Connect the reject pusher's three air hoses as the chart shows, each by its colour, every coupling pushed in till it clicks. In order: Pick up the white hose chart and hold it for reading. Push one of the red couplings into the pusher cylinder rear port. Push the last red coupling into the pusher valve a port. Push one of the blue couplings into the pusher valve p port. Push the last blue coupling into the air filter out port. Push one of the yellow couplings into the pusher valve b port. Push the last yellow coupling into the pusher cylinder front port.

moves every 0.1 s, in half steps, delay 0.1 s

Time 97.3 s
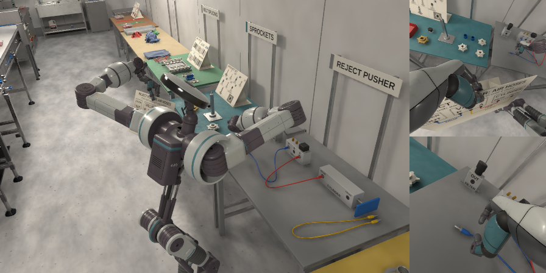C531 R560800699500600500593500536018t524531633i525585635m509554592e599695609 L404722745508571430436450441000t526453653i533437655m506436654e324682673

R492554514
R497546507
R500532500
R501520498 Lt497466484
R500514500
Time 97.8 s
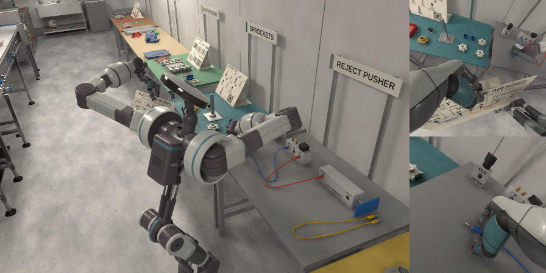C531 R558812703500600499593500536018t524531633i525585635m509554592e596705614 L404723746508571430436450441000t526453653i533437655m506436654e325682673

R500508500
hold
hold
Rt500503500i500497500
R500500500t500505500i501495500
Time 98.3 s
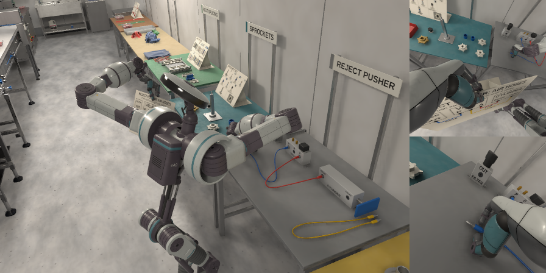C531 R558813703500600500593500536018t524531633i526584635m509554592e596706614 L404723746508571430436450441000t526453653i533437655m506435654e325682673

hold
R500502500i501496501 Lt496466484i496521489
Rt500502500i500496500
Ri500496501
Rt500502500i500496500 Li500520490
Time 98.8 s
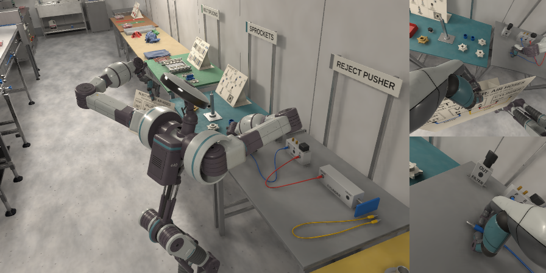C531 R558813703500600500593500536009t524537633i527577635m509554592e596706614 L404723745508571430436450441000t522453653i528436654m506435654e325682673

Rt500503500i501496501
Rt500503500i501496501
Rt499504500i500496501
Rt500499500i499500500 Lm501512494
Rt501506497i501495497m500500499
